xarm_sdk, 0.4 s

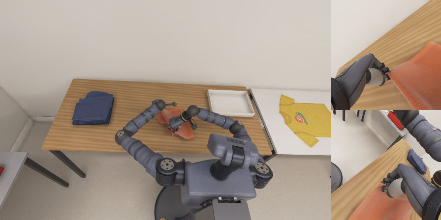R 411 158 121, 0 0 -100, -23 97 0, 1, tips 14 34 125, 22 50 126, 1 51 126, -13 47 122, -27 49 109. L 618 266 90, 2 1 -100, -99 -16 -2, 0, tips 16 -39 125, 22 -52 126, 5 -39 121, -12 -47 122, -28 -49 110. Base. Camera -177 284 1152, 60 -5 -80, 1 -100 7
right.set_servo_cartesian([411.1, 158.4, 120.6, 179.9, 0.1, -166.8])
right.set_gripper_position(11)
right.move_thumb(13.6, 34.1, 124.9)
right.move_index(21.5, 50.1, 125.6)
right.move_middle(1.3, 50.6, 126.4)
right.move_ring(-12.6, 46.9, 121.9)
right.move_little(-27.4, 49.0, 108.9)
left.set_servo_cartesian([617.6, 266.3, 90.5, -178.7, 0.1, -80.6])
left.set_gripper_position(0)
left.move_thumb(15.8, -39.0, 124.7)
left.move_index(22.4, -51.6, 126.1)
left.move_middle(5.1, -39.3, 120.9)
left.move_ring(-12.2, -47.3, 121.7)
left.move_little(-28.0, -49.0, 109.6)
base.move(0.0, 0.0, 0.0)

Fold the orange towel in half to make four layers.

right.set_servo_cartesian([411.8, 145.6, 155.7, 180.0, -0.1, -166.8])
right.set_gripper_position(0)
right.move_thumb(20.3, 76.0, 103.0)
right.move_index(17.9, 26.2, 113.5)
right.move_middle(4.9, 38.8, 119.6)
right.move_ring(-12.5, 47.5, 121.8)
right.move_little(-27.1, 49.3, 108.7)
left.set_servo_cartesian([623.1, 247.5, 133.3, -178.9, 0.2, -80.5])
left.move_thumb(20.6, -78.6, 102.6)
left.move_index(18.2, -27.3, 113.6)
left.move_middle(4.8, -36.8, 119.2)
left.move_ring(-12.2, -47.2, 121.7)
left.move_little(-27.9, -49.0, 109.6)
